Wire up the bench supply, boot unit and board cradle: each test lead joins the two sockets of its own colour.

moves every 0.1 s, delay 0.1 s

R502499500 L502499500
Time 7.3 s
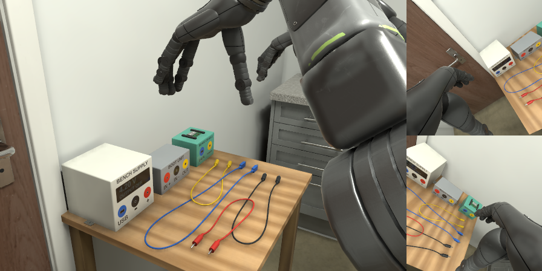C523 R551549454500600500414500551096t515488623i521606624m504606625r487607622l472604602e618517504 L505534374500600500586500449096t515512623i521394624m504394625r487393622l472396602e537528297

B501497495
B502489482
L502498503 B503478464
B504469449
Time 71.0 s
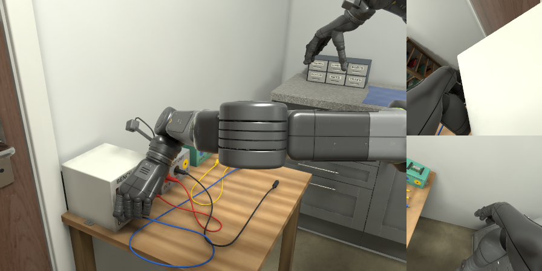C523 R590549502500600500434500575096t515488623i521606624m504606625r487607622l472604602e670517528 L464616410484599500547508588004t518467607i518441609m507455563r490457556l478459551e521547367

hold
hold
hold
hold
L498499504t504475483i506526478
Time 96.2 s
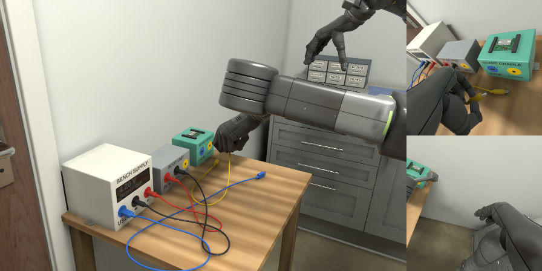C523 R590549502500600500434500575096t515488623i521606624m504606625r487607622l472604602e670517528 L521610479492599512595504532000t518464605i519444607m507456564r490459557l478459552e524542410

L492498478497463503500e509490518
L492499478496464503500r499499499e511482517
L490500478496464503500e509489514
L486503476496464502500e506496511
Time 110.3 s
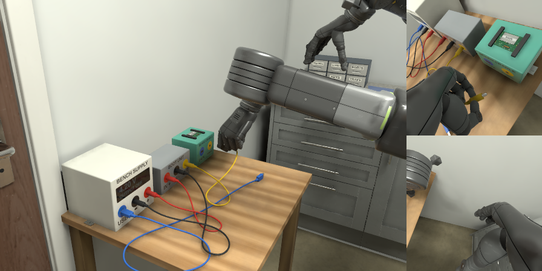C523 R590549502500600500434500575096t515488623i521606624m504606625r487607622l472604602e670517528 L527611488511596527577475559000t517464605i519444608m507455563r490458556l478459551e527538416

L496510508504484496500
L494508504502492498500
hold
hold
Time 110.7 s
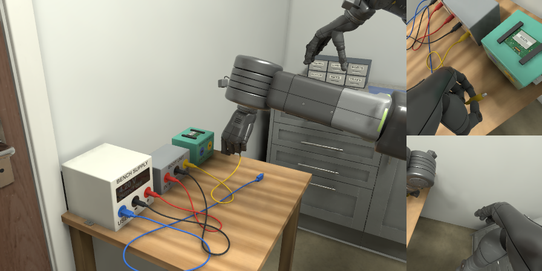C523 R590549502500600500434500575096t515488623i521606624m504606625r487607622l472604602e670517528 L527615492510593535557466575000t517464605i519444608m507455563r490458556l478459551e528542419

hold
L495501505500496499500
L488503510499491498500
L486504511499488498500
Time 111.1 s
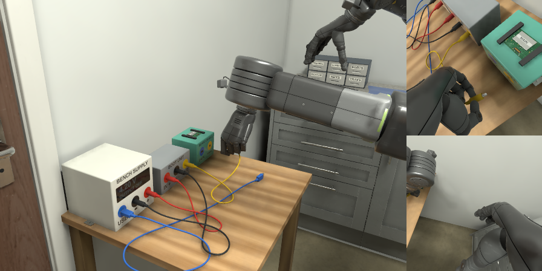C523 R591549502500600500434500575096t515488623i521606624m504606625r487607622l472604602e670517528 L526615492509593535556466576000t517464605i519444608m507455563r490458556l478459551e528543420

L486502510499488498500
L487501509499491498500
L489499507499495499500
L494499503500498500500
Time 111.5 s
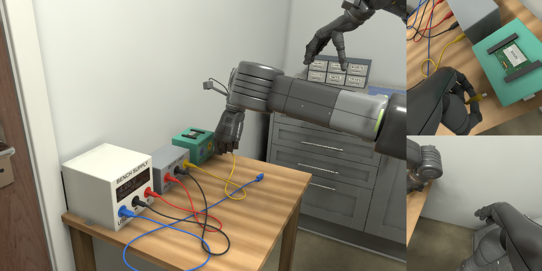C523 R590549502500600500434500575096t515488623i521606624m504606625r487607622l472604602e670517528 L519616497507594535542466584000t517464605i519444608m507455563r490458556l478459551e531546426

hold
hold
Lt503482489r499499499
hold
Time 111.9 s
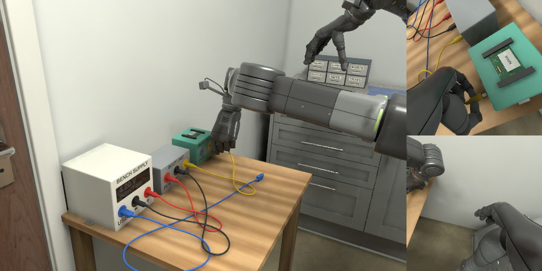C523 R590549502500600500434500575096t515488623i521606624m504606625r487607622l472604602e670517528 L518616498506594535540466585000t517464605i519444608m507455563r490458556l478459551e532547427

L499499501
L497499502500500499500
L496499502
L497498501
L497498501
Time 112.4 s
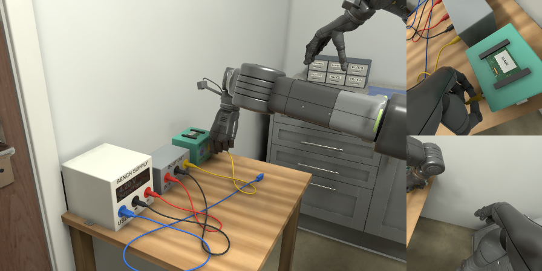C523 R590549502500600500434500575096t515488623i521606624m504606625r487607622l472604602e670517528 L516617499507594535540465585000t518464605i519444608m507455563r490457556l478459551e532548428

L497499501
L496499502
L495499502
hold
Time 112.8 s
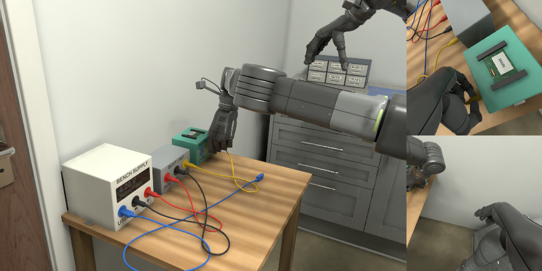C523 R591549502500600500434500575096t515488623i521606624m504606625r487607622l472604602e670517528 L515616499508594534540466585000t517464605i519444608m507455563r490457556l478459551e533548429

hold
hold
L496498503t505476484i506523481
L495498504t505475483i506524479
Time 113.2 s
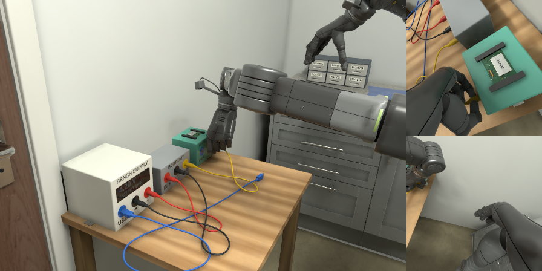C523 R591549502500600500434500575096t515488623i521606624m504606625r487607622l472604602e670517528 L515617499507594534540466585000t517464605i519444608m507455563r490457556l478459551e533548429

L494498505t506474482i507526478
L493498505
L493498505
L492497505t505475481i507527479
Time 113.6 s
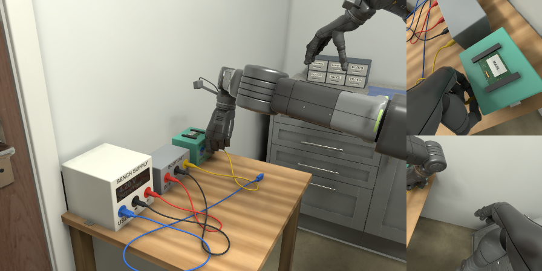C523 R591549502500600500434500575096t515488623i521606624m504606625r487607622l472604602e670518528 L514617501508594534540466585000t517462605i518443608m507455563r490457556l478459551e534549431

hold
L493498503500500501500t505480487i505522485
L496498501t503493496i502509496
L499498500t502501500i500501500e501494499
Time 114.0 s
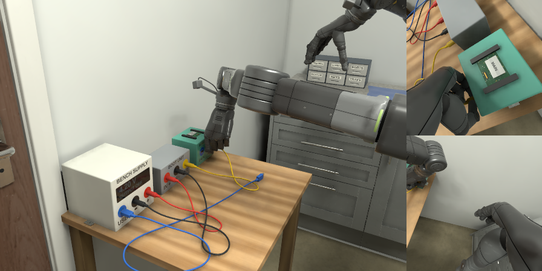C523 R591549502500600500434500575096t515488623i521606624m504606625r487607622l472604602e670518528 L513617501507594534539466585000t514461605i518442608m507455563r490457556l478459551e534549431

L501498499t502502500i500499500e500495498
L503499498t502502500i500499499
Lt501502500i500499499
Lt500504501i499497499
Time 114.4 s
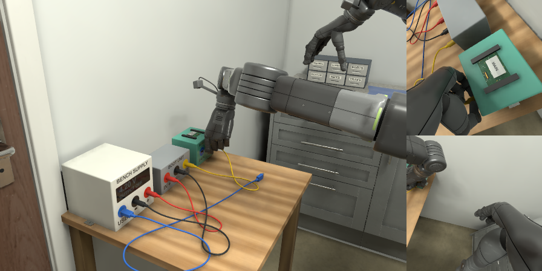C523 R590549503500600500434500575096t515488623i521606624m504606625r487607622l472604602e670517528 L513617501507594534540466585001t516464605i518440608m507455563r490457556l478459551e534548430

Lt500504500
Lt500503500
L501498499i500499500m500501504r500501504l500500502
Lt501500501m500501506l500501503
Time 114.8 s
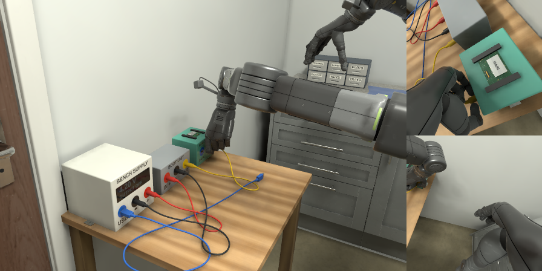C523 R591549502500600500434500575096t515488623i521606624m504606625r487607622l472604602e670517528 L514617500507594534540466585007t516468605i518437608m507455563r490457556l478459551e534548430

Lt501500501m500500507r500502507l501502506
Lm500500506
L501499498t501501500m499500505r500500504l500500503
Lm499501504r500500502l500500502
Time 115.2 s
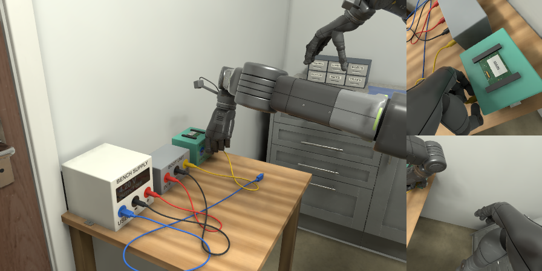C523 R590549502500600500434500575096t515488623i521606624m504606625r487607622l472604602e670517528 L514616500507594534540466585007t517468606i518437608m507456571r490459563l479461557e534548430

L501498499m500500502r500500502l500500502
Lm500500501
L502494498m500500501r500500502
L502486494
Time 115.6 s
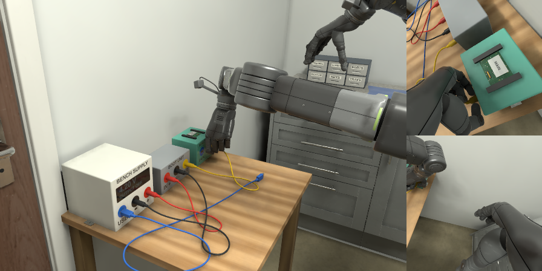C523 R590549502500600500434500575096t515488623i521606624m504606625r487607622l472604602e670517528 L514616500507594534540466585007t518469606i518437608m506457573r490459565l478461559e534547430

L507477489500504501500
L514472486498512502500
L520475484496522503500t500504501i500496500
L523481482494531505500e494480481
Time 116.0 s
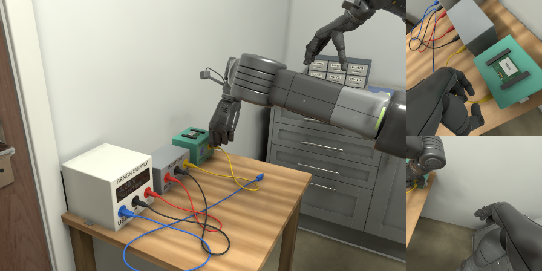C523 R590549502500600500434500575096t515488623i521606624m504606625r487607622l472604602e670517528 L518607496509594532550468581007t518469606i518437608m506457574r490459566l478461559e531542425

L523489481494536507500e494481479
L521495480495537508500t500501500e493485477
L520500479496537508500e492489475
L518503479497537509500e492493475
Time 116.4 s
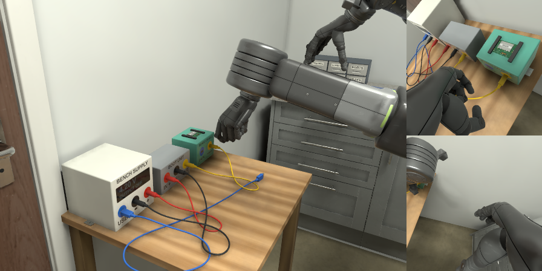C523 R591549502500600500434500575096t515488623i521606624m504606625r487607622l472604602e670517528 L527604487512597519586481547013t518473607i518433608m506457574r490459566l478461559e528535416

L518503480499537509500e492494473
L518504479500537509500e492496470
L518505478501538508500e490501464
L518505477502538507500e491503460
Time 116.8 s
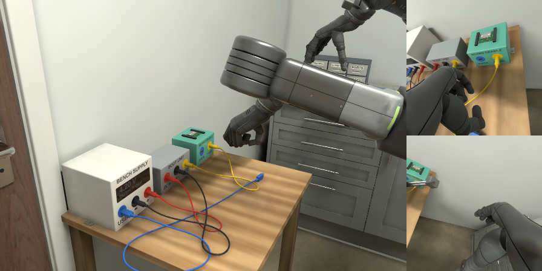C523 R590549502500600500434500575096t515488623i521606624m504606625r487607622l472604602e670517528 L534606478507599513600494495013t518473607i518433608m506457574r490459566l478461559e525532405

L518509476503536505500e492506457
L519515477502535502500
L515520482500528500500
L508522490500516500500
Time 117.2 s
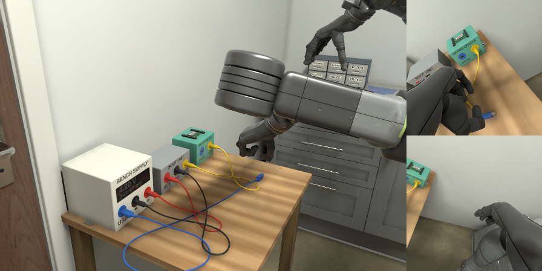C523 R590549502500600500434500575096t515488623i521606624m504606625r487607622l472604602e670518528 L541611469507599512584500446013t518473607i518433608m506457574r490459566l478461559e521535387

L503518497500507500500
hold
L501501500
hold
